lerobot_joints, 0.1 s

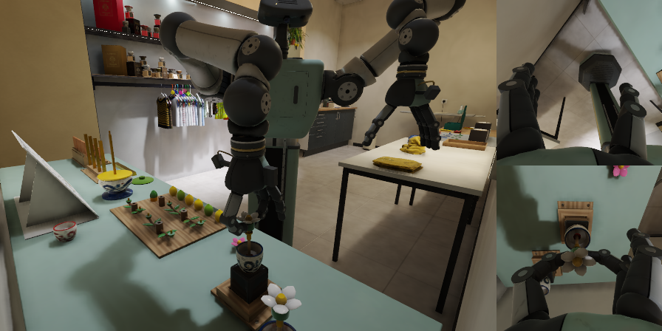R joints 110 5 -122 68 -69 33 7, 616 -56 166, -7 3 -100, -82 57 7, 15, tips 0 -20 129, 23 78 145, 0 13 131, -23 78 145. L joints -15 135 30 130 -64 37 -113, 401 297 305, 0 0 -100, 0 -100 0, 126, tips 0 76 145, 23 -74 147, 0 -74 147, -23 -74 147. Torso joints 665. Base. Camera 1053 -27 412, -96 -7 -27, -8 100 2
{"right_j1.pos": 109.7, "right_j2.pos": 5.4, "right_j3.pos": -122.5, "right_j4.pos": 67.8, "right_j5.pos": -68.7, "right_j6.pos": 33.5, "right_j7.pos": 7.2, "right_grip.pos": 12, "right_thumb_x.pos": 0.0, "right_thumb_y.pos": -20.0, "right_thumb_z.pos": 129.1, "right_index_x.pos": 23.0, "right_index_y.pos": 77.7, "right_index_z.pos": 144.7, "right_middle_x.pos": 0.0, "right_middle_y.pos": 12.6, "right_middle_z.pos": 131.0, "right_ring_x.pos": -23.0, "right_ring_y.pos": 77.8, "right_ring_z.pos": 144.8, "left_j1.pos": -14.9, "left_j2.pos": 135.1, "left_j3.pos": 29.7, "left_j4.pos": 129.7, "left_j5.pos": -64.1, "left_j6.pos": 36.8, "left_j7.pos": -113.4, "left_grip.pos": 100, "left_thumb_x.pos": 0.0, "left_thumb_y.pos": 75.7, "left_thumb_z.pos": 144.9, "left_index_x.pos": 23.0, "left_index_y.pos": -74.1, "left_index_z.pos": 146.5, "left_middle_x.pos": 0.0, "left_middle_y.pos": -74.1, "left_middle_z.pos": 146.5, "left_ring_x.pos": -23.0, "left_ring_y.pos": -74.1, "left_ring_z.pos": 146.5, "t1.pos": 664.9, "forward.pos": 0.0, "left.pos": 0.0, "turn_left.pos": 0.0}

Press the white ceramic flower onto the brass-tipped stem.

{"right_j1.pos": 109.5, "right_j2.pos": 5.5, "right_j3.pos": -122.5, "right_j4.pos": 67.9, "right_j5.pos": -68.5, "right_j6.pos": 33.2, "right_j7.pos": 7.3, "right_grip.pos": 0, "right_thumb_x.pos": 0.0, "right_thumb_y.pos": 1.8, "right_thumb_z.pos": 114.7, "right_index_x.pos": 23.0, "right_index_y.pos": 77.7, "right_index_z.pos": 144.6, "right_middle_x.pos": 0.0, "right_middle_y.pos": -19.4, "right_middle_z.pos": 103.0, "right_ring_x.pos": -23.0, "right_ring_y.pos": 78.1, "right_ring_z.pos": 144.7, "left_j1.pos": -14.9, "left_j2.pos": 135.1, "left_j3.pos": 29.7, "left_j4.pos": 129.6, "left_j5.pos": -64.1, "left_j6.pos": 36.8, "left_j7.pos": -113.4, "left_grip.pos": 100, "left_thumb_x.pos": 0.0, "left_thumb_y.pos": 75.7, "left_thumb_z.pos": 144.9, "left_index_x.pos": 23.0, "left_index_y.pos": -74.1, "left_index_z.pos": 146.5, "left_middle_x.pos": 0.0, "left_middle_y.pos": -74.1, "left_middle_z.pos": 146.5, "left_ring_x.pos": -23.0, "left_ring_y.pos": -74.1, "left_ring_z.pos": 146.5, "t1.pos": 664.8, "forward.pos": 0.0, "left.pos": 0.0, "turn_left.pos": 0.0}
